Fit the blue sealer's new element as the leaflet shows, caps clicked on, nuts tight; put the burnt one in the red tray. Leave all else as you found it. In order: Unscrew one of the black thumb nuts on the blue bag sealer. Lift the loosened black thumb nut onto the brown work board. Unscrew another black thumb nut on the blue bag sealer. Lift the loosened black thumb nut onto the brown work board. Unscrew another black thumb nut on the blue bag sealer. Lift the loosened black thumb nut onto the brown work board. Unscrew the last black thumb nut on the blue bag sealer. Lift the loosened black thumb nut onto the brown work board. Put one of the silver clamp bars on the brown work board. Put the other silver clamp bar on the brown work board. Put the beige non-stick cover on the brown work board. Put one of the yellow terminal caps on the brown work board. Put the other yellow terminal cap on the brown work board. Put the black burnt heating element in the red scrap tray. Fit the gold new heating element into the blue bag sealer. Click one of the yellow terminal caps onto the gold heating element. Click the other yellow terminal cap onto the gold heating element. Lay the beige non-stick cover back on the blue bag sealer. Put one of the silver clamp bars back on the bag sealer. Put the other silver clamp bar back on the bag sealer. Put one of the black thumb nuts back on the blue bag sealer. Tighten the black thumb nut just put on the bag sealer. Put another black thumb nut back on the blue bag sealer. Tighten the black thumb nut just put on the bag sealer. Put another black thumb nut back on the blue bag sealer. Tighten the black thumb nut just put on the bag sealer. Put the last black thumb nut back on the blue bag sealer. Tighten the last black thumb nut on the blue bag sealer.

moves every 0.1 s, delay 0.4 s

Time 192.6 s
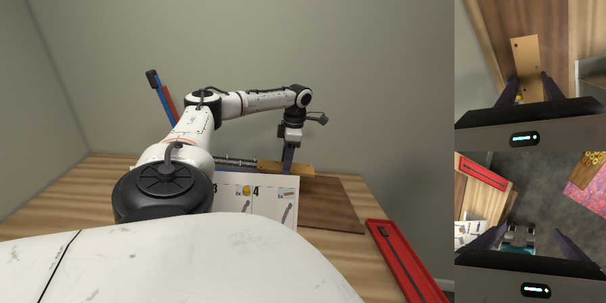C532 R594533227500600500519500402128e570499164 L549614401500600500482500402059e484545364 E580532

L448492523
L461501518
L474511512
L488513506
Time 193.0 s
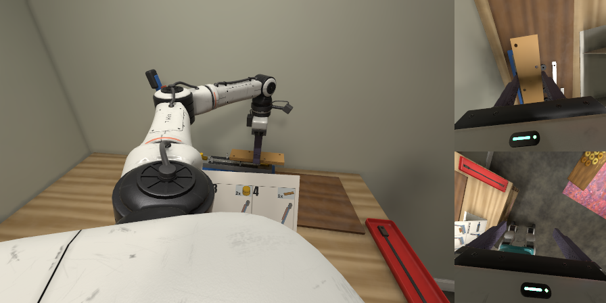C532 R594532227500600500519500402128e570498165 L521608413500600500482500402059e465543361 E580532

L497511501
L500506500
hold
hold
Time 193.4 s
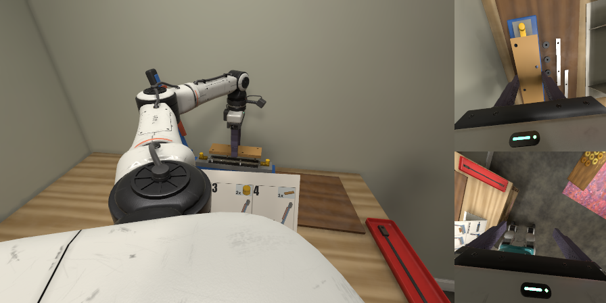C532 R594532227500600500519500402128e570498165 L507609419500600500482500402059e461543360 E580532

hold
hold
L500501500
L501503500500499500500
L501504500
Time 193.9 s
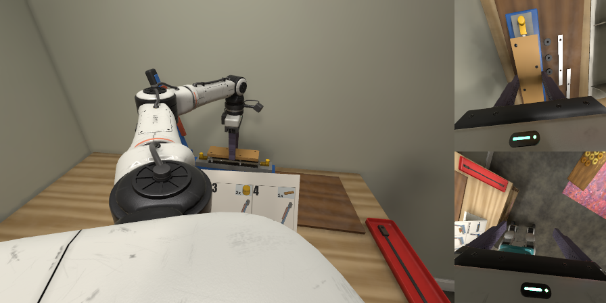C532 R594532227500600500519500402128e570498165 L506612420500600500482500402059e460543360 E580532

L501504500
L500505500
L499505499
L500505500
L500505500
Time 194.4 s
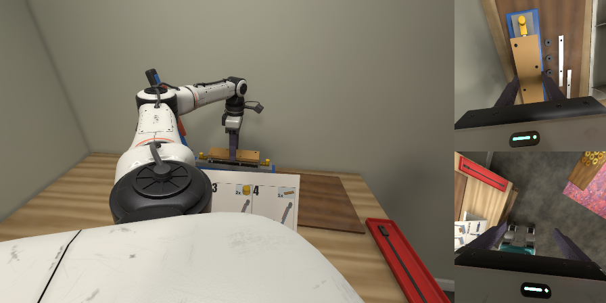C532 R594532227500600500519500402128e570498165 L506614420500600500483500401059e461543360 E580532

L500505500
L500504500
L500504500
L500505500
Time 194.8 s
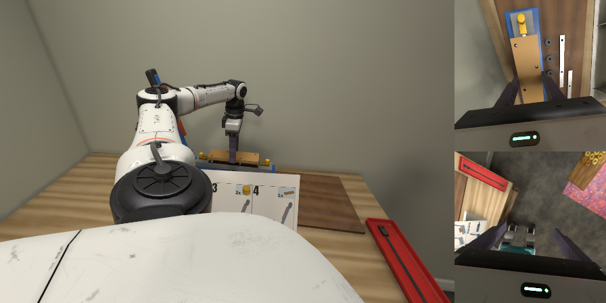C532 R594532227500600500519500402128e570498165 L506616420500600500483500401059e461543360 E580532

L500505500
L500505500
L500505500
L500505500
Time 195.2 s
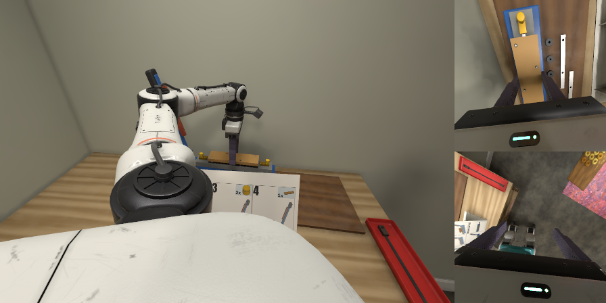C532 R594532227500600500519500402128e570498165 L506618419500600500483500401059e461543360 E580532

L500505500
L500505500
L500503500
hold
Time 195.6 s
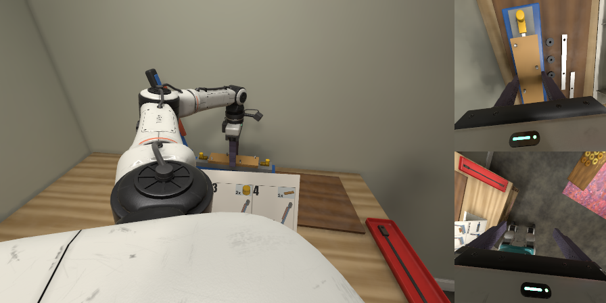C532 R594532227500600500519500402128e570498165 L506621420500600500483500401059e461543360 E580532

hold
L500500500500500500517
hold
hold
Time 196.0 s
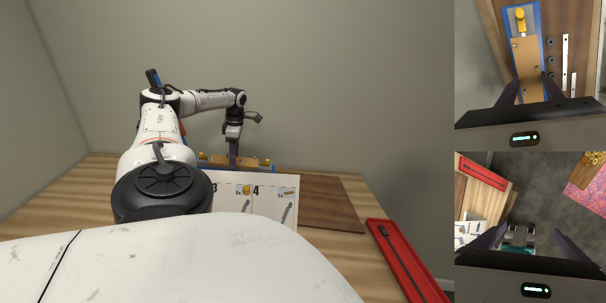C532 R594532227500600500519500402128e570498165 L506622420500600500483500401059e462543360 E580532

hold
hold
hold
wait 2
L500491500
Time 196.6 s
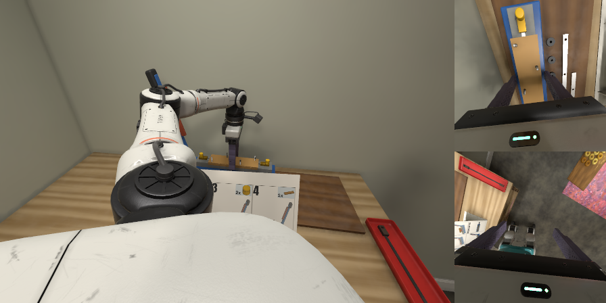C532 R594532227500600500519500402128e570498165 L506622420500600500483500401076e462543360 E580532

L499481498500500500460
L497474487500500499460
L495473475500500500460e474499491
L492484462e467501486
L491501453e465499483
L490517453499500500475e467500482
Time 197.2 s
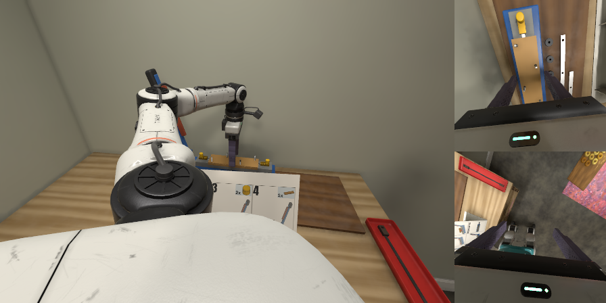C532 R594532227500600500519500402128e570498165 L506615417500600500483500401076e458542359 E580532

L492528458
L495537470
L496540482
L498532491
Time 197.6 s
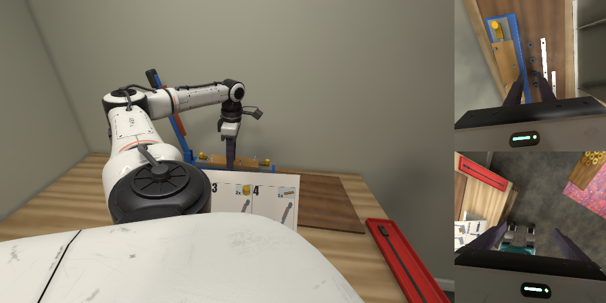C532 R594532227500600500519500402128e570499165 L503613401500600502483502401030e447543354 E580532

L500521496
L500511499
hold
hold
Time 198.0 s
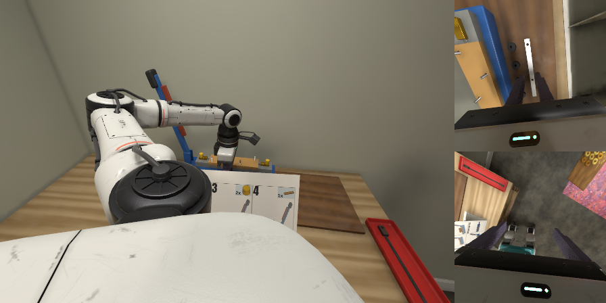C532 R594532227500600500519500402128e570498165 L500628390500600501483501401030e440542349 E580532

L500500500500501500500
hold
hold
L500508500
L500516500499501500500e503504503
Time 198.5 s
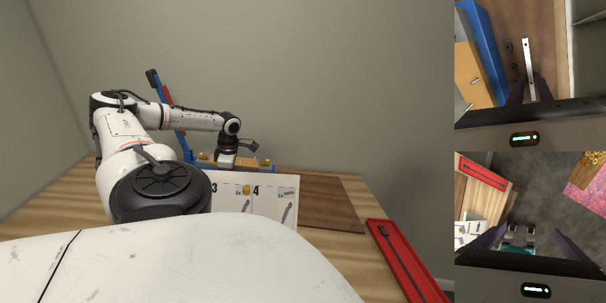C532 R594532227500600500519500402128e570499165 L500632389500600500483500401030e440543350 E580532

L500519501e504505504
L500517501
L500509500
hold
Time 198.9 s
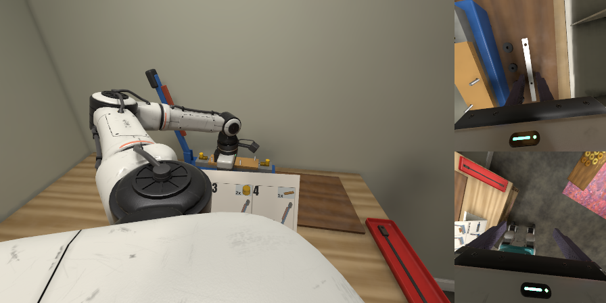C532 R594532227500600500519500402128e570498165 L500634389500600500482500402030e441543350 E580532

L500500500
L500500500500500500470
hold
hold
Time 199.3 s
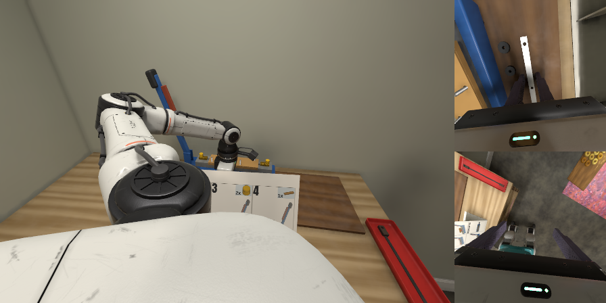C532 R594532227500600500519500402128e570499165 L500641390500600499481499402030e443544351 E580532

hold
hold
hold
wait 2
L500488500
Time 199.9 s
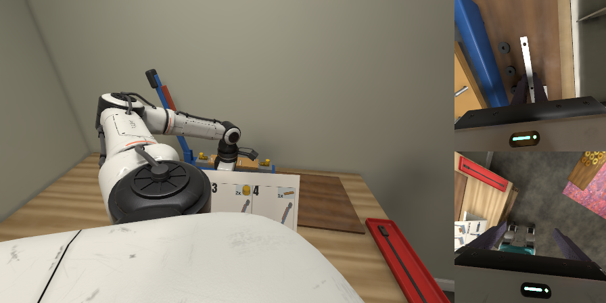C532 R594532227500600500519500402128e570499165 L500641390500600499481499402014e443544351 E580532

L500474503
L502460511
L504452520500499500500
L507455534e514502509
L509463546
L511470553
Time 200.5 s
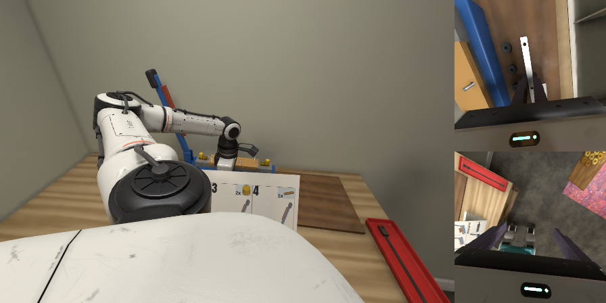C532 R594532227500600500519500402128e570499165 L500635390500600500481500402014e441543350 E580532

L511476553
L509486543
L507498531
L503506517
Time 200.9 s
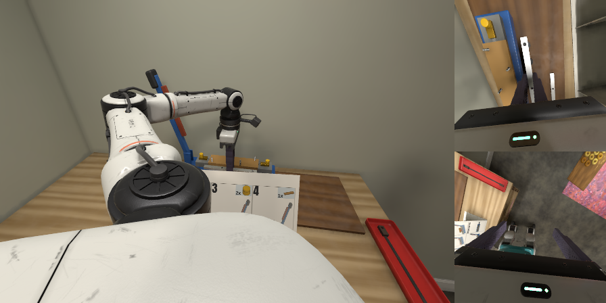C532 R594532227500600500519500402128e570499165 L503616404501600499482499402014e448543354 E580532

L501509506
L499506501501499500500
hold
hold
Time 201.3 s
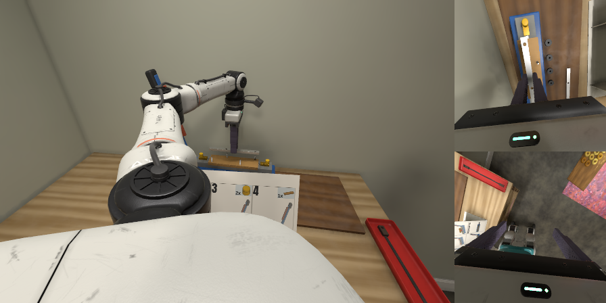C532 R594532227500600500519500402128e570499165 L507610423500600498482499402014e465543361 E580532

hold
hold
L501500501
L501502501500501500500
